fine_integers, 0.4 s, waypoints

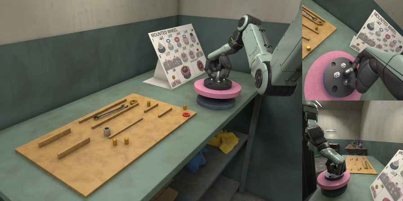R 638 -316 101, -7 -2 -100, 98 17 -7, 1, tips 22 40 129, 25 67 131, 8 53 84, -14 49 75. Base. Camera -116 556 493, 75 -52 -41, -57 -82 0
63778,-31584,10105,-19895,-23708,912,120,2187,3969,12907,2547,6719,13099,832,5279,8380,-1353,4929,7456,0,0,0

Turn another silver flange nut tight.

63945,-31476,10107,-11340,-29034,1144,840,2188,3573,12906,2540,7283,13095,833,5279,8431,-1353,4930,7510,2,0,1
